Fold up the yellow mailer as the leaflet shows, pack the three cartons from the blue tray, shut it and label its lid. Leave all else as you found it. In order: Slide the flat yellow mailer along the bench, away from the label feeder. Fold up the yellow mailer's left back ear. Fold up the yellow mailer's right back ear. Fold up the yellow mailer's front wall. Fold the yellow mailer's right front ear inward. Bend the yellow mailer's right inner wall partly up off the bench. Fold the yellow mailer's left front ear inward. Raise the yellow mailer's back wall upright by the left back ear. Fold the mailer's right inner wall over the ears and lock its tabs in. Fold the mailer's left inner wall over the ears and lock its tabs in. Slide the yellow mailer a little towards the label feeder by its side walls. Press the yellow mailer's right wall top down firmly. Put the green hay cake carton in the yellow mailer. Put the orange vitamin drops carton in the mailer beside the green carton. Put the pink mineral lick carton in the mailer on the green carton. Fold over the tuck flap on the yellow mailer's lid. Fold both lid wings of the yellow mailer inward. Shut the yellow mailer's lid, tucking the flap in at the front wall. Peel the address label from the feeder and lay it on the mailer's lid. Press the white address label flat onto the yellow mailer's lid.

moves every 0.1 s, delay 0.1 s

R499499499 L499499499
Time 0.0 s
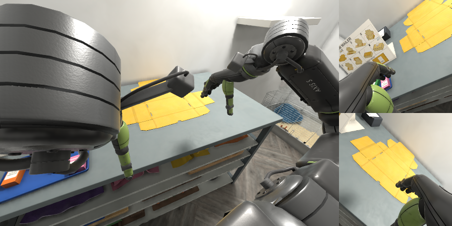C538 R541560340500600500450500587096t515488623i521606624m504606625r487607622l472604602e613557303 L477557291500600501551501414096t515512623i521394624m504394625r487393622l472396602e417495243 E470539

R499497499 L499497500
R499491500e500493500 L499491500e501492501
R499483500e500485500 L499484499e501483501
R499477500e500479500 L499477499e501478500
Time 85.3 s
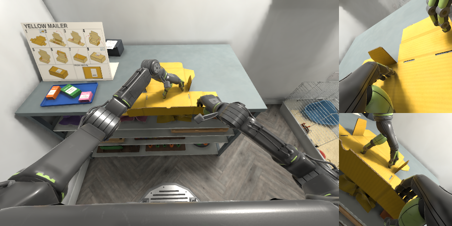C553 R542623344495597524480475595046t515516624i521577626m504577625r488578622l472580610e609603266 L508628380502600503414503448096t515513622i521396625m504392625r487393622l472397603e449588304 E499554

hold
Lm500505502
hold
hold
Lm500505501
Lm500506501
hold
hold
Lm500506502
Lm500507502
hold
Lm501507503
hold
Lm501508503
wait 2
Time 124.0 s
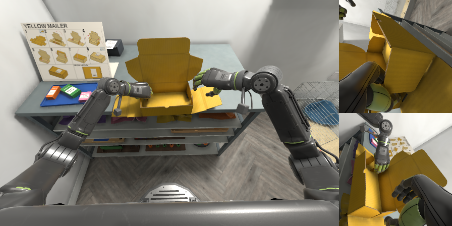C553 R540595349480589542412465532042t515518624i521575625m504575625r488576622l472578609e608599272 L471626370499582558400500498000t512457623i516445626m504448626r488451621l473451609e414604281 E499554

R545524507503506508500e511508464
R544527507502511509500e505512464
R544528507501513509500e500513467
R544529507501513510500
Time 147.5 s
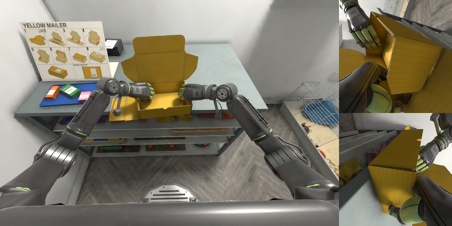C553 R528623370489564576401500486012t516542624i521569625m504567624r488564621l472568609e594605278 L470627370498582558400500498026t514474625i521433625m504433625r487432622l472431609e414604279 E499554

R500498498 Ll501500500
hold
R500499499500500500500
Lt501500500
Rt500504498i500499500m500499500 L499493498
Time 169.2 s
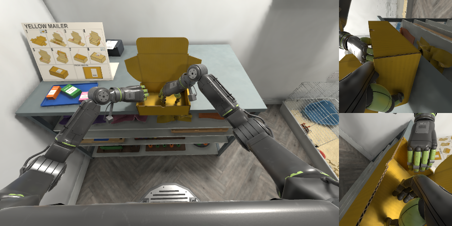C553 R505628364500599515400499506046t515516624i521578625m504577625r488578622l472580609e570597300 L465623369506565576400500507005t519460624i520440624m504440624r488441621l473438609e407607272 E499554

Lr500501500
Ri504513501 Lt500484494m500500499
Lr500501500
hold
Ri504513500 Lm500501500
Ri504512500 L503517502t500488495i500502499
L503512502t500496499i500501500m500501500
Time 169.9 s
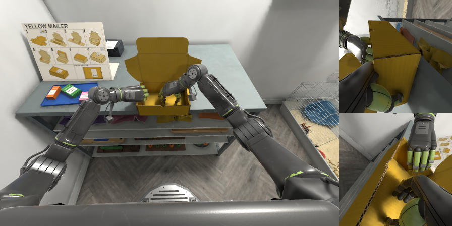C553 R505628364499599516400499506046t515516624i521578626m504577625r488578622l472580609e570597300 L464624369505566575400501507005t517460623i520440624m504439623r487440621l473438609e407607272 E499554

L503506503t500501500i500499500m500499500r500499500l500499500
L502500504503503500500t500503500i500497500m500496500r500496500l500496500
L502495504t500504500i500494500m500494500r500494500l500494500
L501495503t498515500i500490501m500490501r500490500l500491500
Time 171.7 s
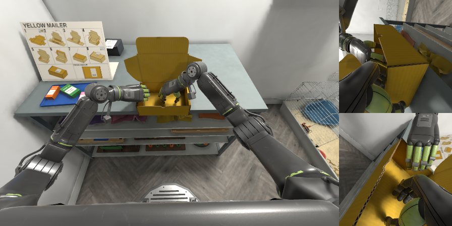C553 R505626362502599513400501506044t515518624i522580626m504575625r488576622l472577609e570595299 L466620363505571570400501505033t515477624i521429625m504429625r487429621l473427609e404605270 E499554

R520461487506495504500t500504500i500495500 L500493484490498501500t500503500i500500501m500501500
R536470481511489508500t501511498i500495499m500497499r500498500 Lt500503501i500499501
R544481477514487509500t500502500i500499500m500499500 Li500498501
R544491478516489508500t500508498i500495499m500497500
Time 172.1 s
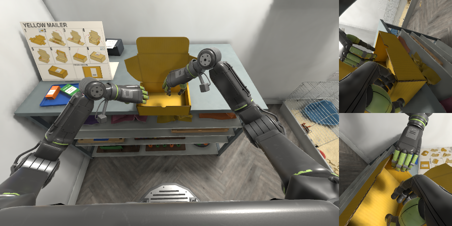C553 R512607357494597523400494498030t515525624i521569625m504570625r488570622l472572609e580594298 L465617353500584555400500499027t515473624i521431626m504431625r487430621l473428609e404603271 E499554

R532507487516496502500t499496501i500501501m500500501 Lt500501500
R519522496514504497500
R509528501512509494500t500495501
R505528503511510493500
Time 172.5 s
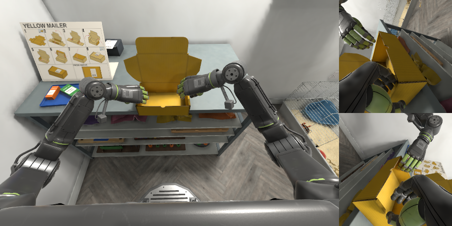C553 R525609353489589545401493490027t515527624i521568626m504569625r488570622l472572609e594600284 L465617353500584555400500499030t515476624i521431626m504431625r487430621l473428609e403603272 E499554

R502516502507506496500
R502505500
R501500499
hold
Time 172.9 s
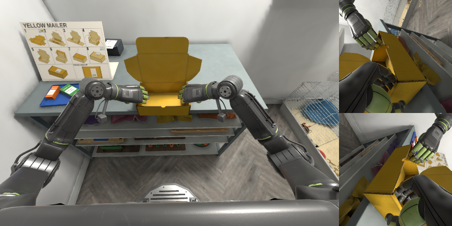C553 R527617354499584555400500499029t515524624i521569626m504569625r488570622l472572609e596604279 L465617353500584555400500499030t515476624i521431626m504431625r487430621l473428609e404603272 E499554

hold
hold
L501498498
R499499498
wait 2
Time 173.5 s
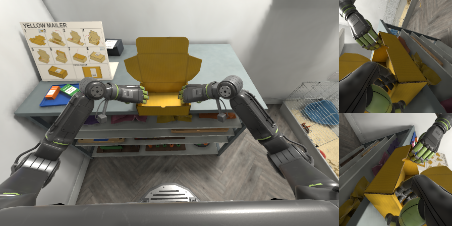C553 R527617354499584555400500499029t515524624i521569626m504569625r488570622l472572609e596604279 L465617353500584555400500499030t515476624i521431626m504431625r487430621l473428609e404603272 E499554

hold
Rt500505500i500494500m500495500r500495500l500495500 Lt500495500i500507499m500504500r500504501l500505500
hold
Rt500505500i500493500m500494500r500495500l500495500 Li500506500m500504500r500504500l500505500
Rt500504500i500493500m500494500r500495500l500495500 Lt500496500i500504500m500504500r500506500l500505500
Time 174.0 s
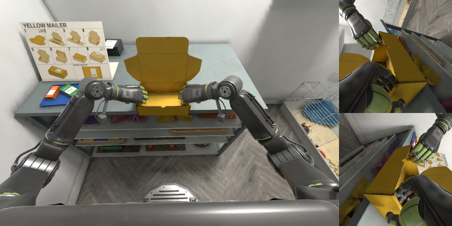C553 R527617354499584555400500499021t515528624i521564626m504565625r488566622l472568609e596604279 L465617353500584555400500499021t515472624i521437625m504434625r487433622l473432609e404603272 E499554

Rt500504500i500493500m500495500r500495500l500495500 Lt500496500i500504500m500504500r500506500l500505500
Ri500493499m500494500r500495500l500495500 Lt500496500i500505500m500504500r500505500l500505500
Rt500504500i500493499m500494500r500495500l500495500 Lt500496500i500505500m500504500r500506500l500505500
Rt500504500i500498499m500494500r500495500l500495500 Lt500496500i499500500m500504500r500506500l500505500
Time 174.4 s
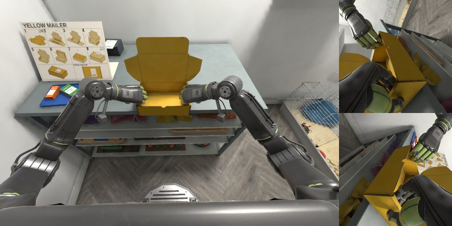C553 R527617354499584554400500499010t515532624i521557626m504558626r488560622l472562609e596604279 L465617353500584555400500499013t515468624i521440626m504439625r487440622l473438609e404603272 E499554

Rt500504500m500494499r500495500l500495500 Lt500496500i500499499m500504500r500506500l500505500
Rt500502499i500496499m500498499r500491500l500492500 Lt500496500m500505500r500500499l500505500
Rt500506498i499493498m501497498l500493500 Lt500495500m500499500l500505500
Rt501512496i499490497m501496497r500497499 Lt500497499i500502500m500501499r501503499l500501500
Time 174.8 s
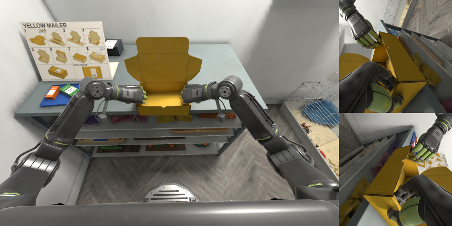C553 R527617354499584555400500499007t515534625i521556626m503556626r487554623l472555609e595604279 L466616353500584555400500499008t515464625i521440625m504442626r487442622l473444609e404603272 E499554

Rt501515495r501496498 Lt500493497i500505499m500503498r501503499
Rt502516495m500496499r501496498l500499500 Lt501489495i499508498m500506497
Rr501496498 Lt501488496r500504498
Rt501514495i500492497 Lt501488496
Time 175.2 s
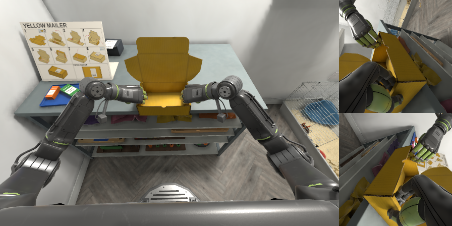C553 R527617354499584555400500499005t515535624i521555626m504555625r487554623l472551609e596604279 L466617353500584555400500499006t515462624i521441625m504441625r488442622l473444609e404603272 E499554

Rm500496498
Lm501505498
Lr501503499
B503500500
B514502500
B528503500
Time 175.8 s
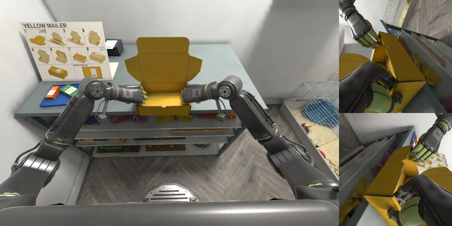C553 R527617354499584555400500499005t515535624i522555626m504555625r487554622l472551609e596604279 L465616353500584555400500500005t515462624i521442625m504441625r487442622l473444609e404603272 E499554

B539504500
B545505501
B547506501
B542505500
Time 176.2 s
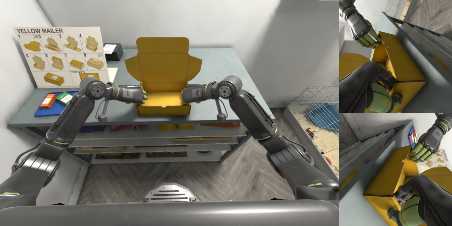C553 R527617354499584555400500499005t515535624i522554626m504555625r487554622l472551609e596604276 L465617353500584555400500499005t515462624i521442625m504441625r488442622l473444609e404603269 E499554

B533503500
B519502500
hold
hold
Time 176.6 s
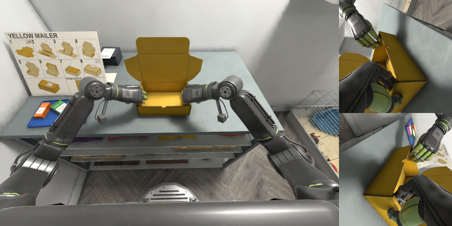C553 R527617353499584554400500499005t515535624i522554625m504555625r487554622l472551609e596604277 L466617352500584555400500500005t515462624i521442625m504441625r488442622l473444609e404603270 E499554

L500499497
R501500501
hold
hold
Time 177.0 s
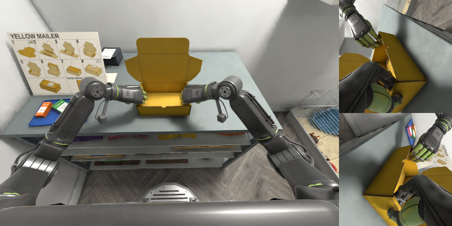C553 R527617354499584555400500499005t515535624i522554626m504555625r487554622l472551609e596604279 L466617353500584555400500499005t515462624i521442625m504441625r488442622l473444609e404603272 E499554

hold
hold
R503499491 L503499491
R506499484500500500500 L506499483
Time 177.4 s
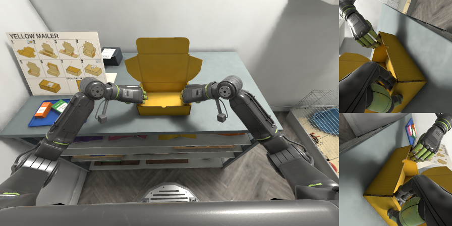C553 R527617354499584555400500499005t515535624i522554626m504555625r487554622l472551609e596604279 L466617353500584555400500499005t515462624i521442625m504441625r488442622l473444609e404603272 E499554

R508499481 L507499480
R507499481 L507499480
R507499482 L507499481
R507499484 L506499483
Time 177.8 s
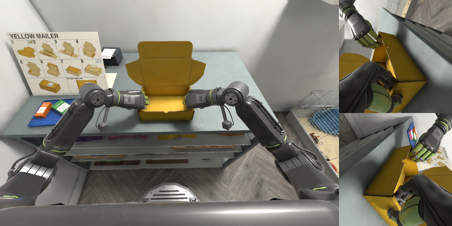C553 R530617346499584555400500498005t515534624i522554625m504555625r487554622l472551609e600604274 L469617345500584555400500499005t515462624i521442625m504441625r488442622l473444609e402604268 E499554

R504499489 L504499489
R502499496500500500500
hold
Lt502489496i500507497r500502499
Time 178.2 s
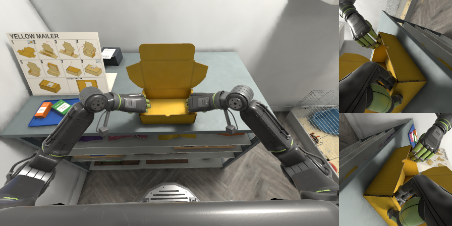C553 R531617342499584555400500498005t515534624i522554625m504555625r487554622l472551609e603604270 L470617341500584555400500499005t515462624i521442625m504441625r488442622l473444609e401605266 E499554

Rt501511497i499494498m500498499 Lt501492497i500505498m500504498
Rt500504499i500498499m500499500r500499499 Lt500497499i500502499m500501499r500501500
Rt500499500i500501500m500501500r500501500l500501500 Lt500501500i500499500m500499500r500499500l500499500
Rt500497500i500503500m500503500r500503500l500504500 Lt500503500i500497500m500497500r500497500l500496500
Rt500495500i500505500m500505500r500504500l500505500 Lt500505500i500495500m500495500r500496500l500494500
Rt500488500i500512499m500512499r500515499l500519500 Lt500513500i500489500m500490500r500490500l500486500
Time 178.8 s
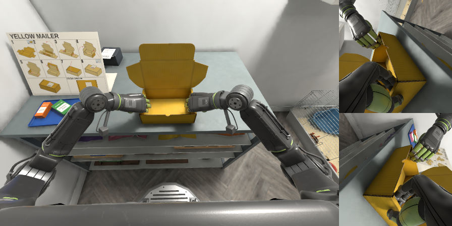C553 R531617342499584555400500498008t515533624i522556626m504556626r487556622l473552609e603604270 L470617341500584555400500499009t515464624i521440625m504440625r487440622l473443609e402605266 E499554

Rt500492500i500513500m500512500r500512499l500516500 Lt500511500i500491500m500492500r500491500l499489500
Rt500496500i500509500 Li500495500l500492500
Rr500504500l500506500 Lt500503500l500496500
hold
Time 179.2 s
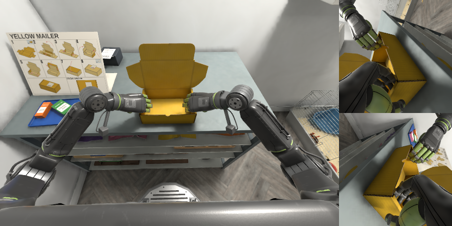C553 R531617342499584555400500498030t515524624i522569625m504569625r487568621l473569609e603604270 L470617341500584555400500499029t515475624i521430625m504431625r487431622l472430609e402605266 E499554

Ri499500500
hold
hold
R500497499 L500496499
R500490499e499493500 L500490499e501493500
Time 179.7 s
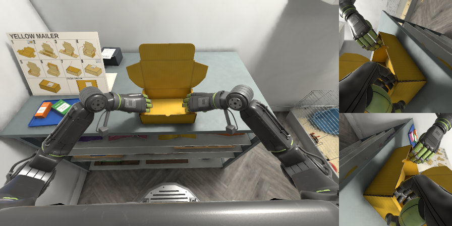C553 R531617342499584555400500498030t515524624i521569625m504569625r487570621l472572609e603604270 L470617341500584555400500499030t515476624i521431625m504431625r487430622l473428610e402605266 E499554

R500482499e499484500 L500482499e501484499
R499476499e500478501 L500476499e500478500
R500474499e500477502 L500474499e500477502
R500475499e500478501 L500476499e500478502
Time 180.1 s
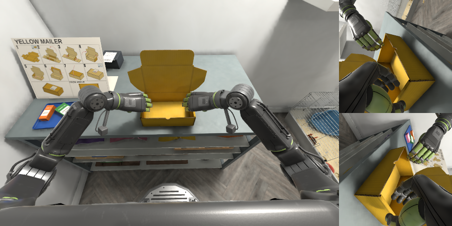C553 R531616342499584555400500498030t515524624i521569625m504569625r487570621l472572609e603605271 L470615341500584555400500499030t515476624i521431625m504431625r487430622l473428610e402606266 E499554

R500477499e500479501 L500478499e500479500
R500480499e500480499 L500480499e500480499
R500486499e500482497 L500485499e501482497
hold
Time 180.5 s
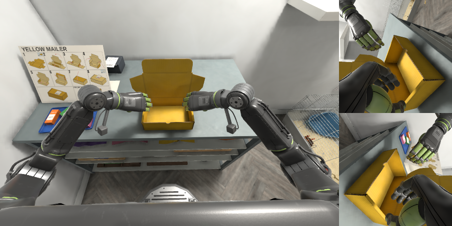C553 R531615342499584555400500498030t515524624i521569625m504569625r487570621l472572609e603605271 L470615341500584555400500499030t515476624i521431625m504431625r487430622l473428610e402606266 E499554

R500499499
hold
hold
hold
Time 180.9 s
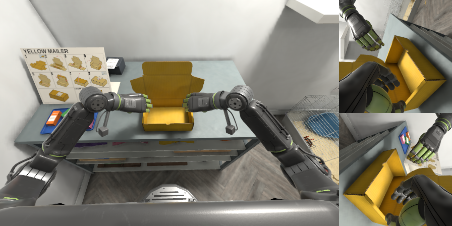C553 R531617342499584555400500498030t515524624i521569625m504569625r487570621l472572609e603604270 L470617341500584555400500499030t515476624i521431625m504431625r487430622l473428610e402605265 E499554

R501510510506499500500t500501500i500499500m500499500r500496500l500496500
R502523521512499501500t500505499i500498499
R502528524513499501500t500504500i500496500m500496500
R501527522513499500500t500504500i500498500m500499500
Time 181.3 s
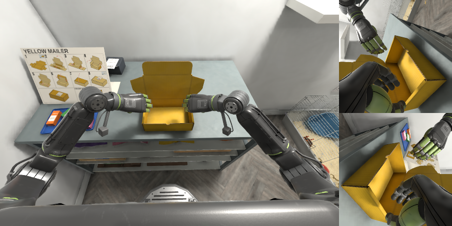C553 R532623349498577563400499497026t515527624i521568625m504569625r487567621l472569609e603606268 L470616341500584555400500499030t515476624i521431625m504431625r487430622l473428610e402605265 E499554

R501527517511499500500t501508498i500496499m501497499
R500526512508500500500t500501500i500499500m500499500
R500525509507500500500t500505499i500497500m500497500
R500523506506500500500t499498501i500502501m500501500
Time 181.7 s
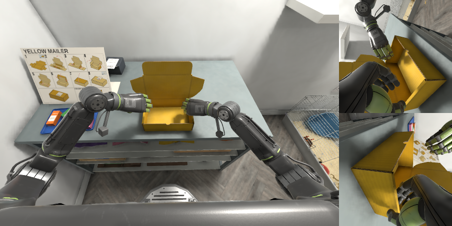C553 R532635357497567574400500496018t516532623i521565625m504566625r487566621l472568609e600610264 L470616341500584555400500499030t515476624i521431625m504431625r487430622l473428610e402605265 E499554

R500514503t499497501i500501500m500499500
Rm500501500
hold
hold
Rt500499500
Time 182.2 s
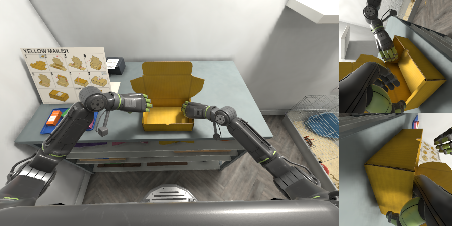C553 R532640358498564577400500497022t515529624i521566625m504566625r487566621l472568609e599611263 L470616341500584555400500499030t515476624i521431625m504431625r487430622l473428610e402605265 E499554

Rt500505500i500496500m500495500r500495500l500495500
hold
Rm500495500l500494500
Rt500504500i500496500m500495500r500495500l500494500
Rt500504500i500496500m500495500r500495500l500494500
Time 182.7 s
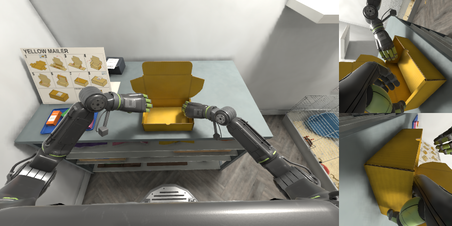C553 R532640358498564577400500497012t515534624i521562625m504561625r487561621l472562609e599611263 L470616341500584555400500499030t515476624i521431625m504431625r487430622l473428610e402605265 E499554

Rt500504500m500495500r500495500l500494500
Ri500496500m500499500r500495500l500494500
R500499499t500500499i500496500r500495500l500495500
Rt500500499i500497500r501500500
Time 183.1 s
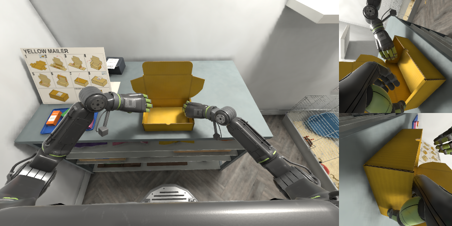C553 R532640358498564577400500497008t515535625i521558625m504558626r487557622l472556609e599611263 L470616341500584555400500499030t515476624i521431625m504431625r487430622l473428610e402605265 E499554

Rt501508498i500499499m500497499r501498499l500500499
Rt502515496i500498498m500496498l500501500
Rt502518495i500495498m500495498
Ri500494498
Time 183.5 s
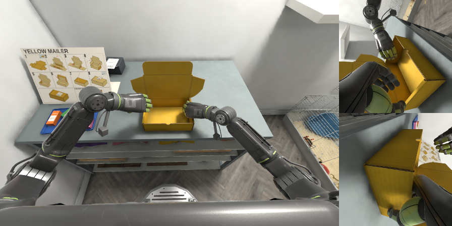C553 R532640358498564577400500497005t515536624i521557625m504557625r488556622l472554609e599611263 L470616341500584555400500499030t515476624i521431625m504431625r487430622l473428610e402605265 E499554

Rt501514495m501495498r500497499
R500500499
R500503499e497503498
R500507499e496503497
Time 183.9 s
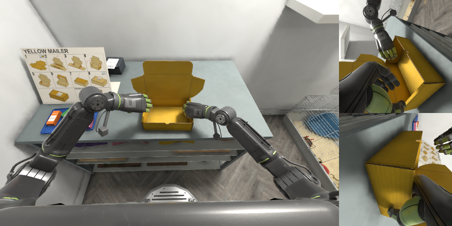C553 R532640358498564577400500496005t515537624i521557625m504557625r487556622l472554609e599611263 L470616341500584555400500499030t515476624i521431625m504431625r487430622l473428610e402605265 E499554

R500510499e497502498 L500499499
R500514499499500500500e498502498
R500516499e498503498
R501519499
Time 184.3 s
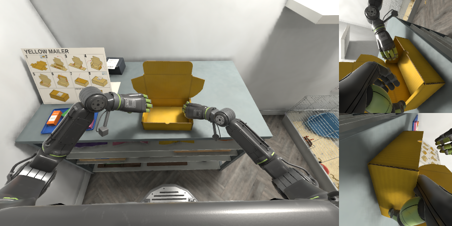C553 R532642359497563578400500497005t512537624i521556625m504556625r487556622l471555610e598612263 L470616341500584555400500499030t515476624i521431625m504431625r487430622l473428610e402606266 E499554

hold
R501518499
hold
hold
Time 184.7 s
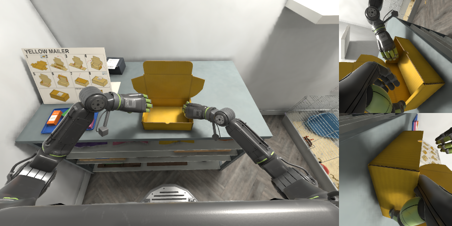C553 R532642359497564577400499497005t511536624i521556625m504556625r487556622l471555610e598612263 L470616342500583555400500499030t515476624i521431625m504431625r487430622l473428610e402606267 E499554

R501511500t504512497i500496499m500497499r500498499 L493503506501492502500t500507500i500493500m500493500r500493500l500493500
R501504500t501504499i500499500m500499500r500499500l500499500 L485505511503485504500t500519500i500481500m500481500r500484500l500482499
R501498500t500499500i500501500m500501500r500501500l500501500 L483506512503482504500t500520500i500480500m500480500r500484500l500483499
R501491499t500497500i500503500m500503500r500504500l500502500 L483505511503482504500t500515500i500485500r500486500
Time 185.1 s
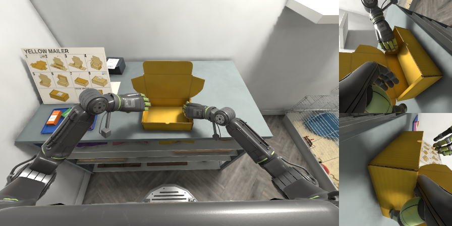C553 R532642358497565576400500497006t511536624i521557625m504556625r487556622l471555610e598612263 L465618344488582556401497484052t515487624i521419625m504419625r487420622l473416610e402606265 E499554

R501476494498501500500t500495500i500505500m500505500l500506500 L483504510504483504500r500491500
R501462489493502500500t502488500i500513500m500513500r501508499l500514500 L481504509503482504500l500498500
R502459486490504499500t503490500i500510500m500511500r501509500l501513500 L478504508501482504500
R503461485490507498500t503494500m500507500r500510500 L475504508499482503500l500498499
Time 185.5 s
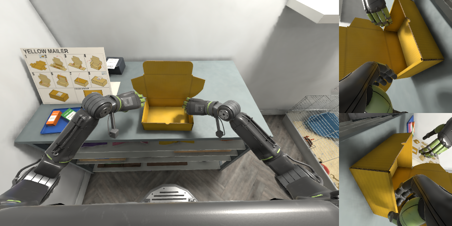C553 R532631355499570571400500499022t512528624i521565625m504565625r488562621l471564610e600610264 L456620348468578553410492457073t515497624i521409625m504410625r487409622l473408608e404609262 E499554

R506469487490513496500l502505499 L471504507496483501500
R508477489490518494500t501500500 L468502505493484500500
R509481489490520493500 L466501503491485498500l499497499e499497505
R510482489490520492500 L465501501490486497500
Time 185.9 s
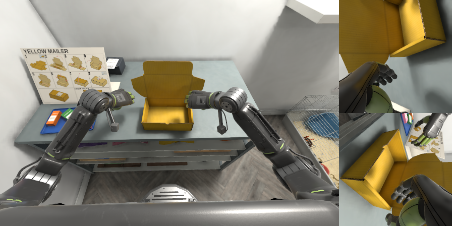C553 R536619349518580558402508519030t514524624i521569625m504569625r487570622l473572609e599608270 L442622351456582537424487437073t515497624i521409625m504410625r487408622l474411609e405609263 E499554

R510483490490520492500 L464501500489486496500
R510484490490520493500 L463500500488486496500
R511484489490520493500e482494521 L463500500488487495500
R515485488491518494500e487492518 L461500500489487495500
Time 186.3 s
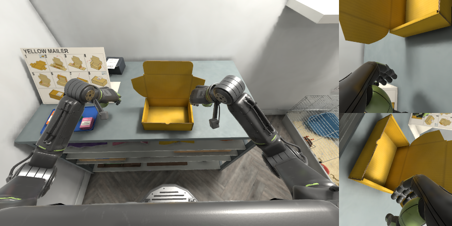C553 R541612344539583539412522543030t514524624i521569625m504569625r487570622l473572609e593605279 L428623350456588515436481426073t515497624i521409625m504410625r487408622l473409608e403606266 E499554

R525490484493512499500e517487503 L456502501491488493500
R535497480496504506500e546483482 L450504500493488491500
R535504482500494511500e554488460 L447503499497491490500
R530510486504487514500 L447504499501493489500
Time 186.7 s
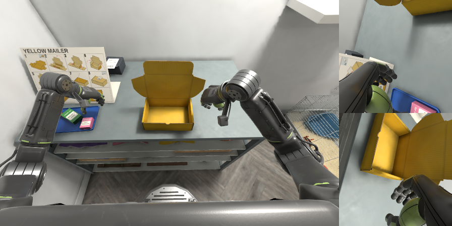C553 R553609336543587523420525554030t514524624i521569625m504569625r487570622l473572609e600600279 L406625350468594493449476417073t515497624i521409625m504410625r487408622l473409608e398601266 E499554

R526513488507485515500 L445507499504495488500
R524514489507484515500 L444509500506496488500
R525513490507483515500e526489443 L443508500508496488500
R523512492507485514500 L449507499507497489500
